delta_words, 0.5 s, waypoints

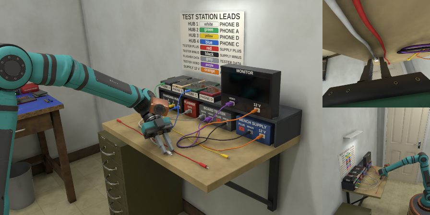R -15 519 1021, 37 64 -67, 88 0 48, 20. Camera 535, -2 33 94, 100 7 0

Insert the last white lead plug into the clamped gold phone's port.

R up 6 away 1 close 20
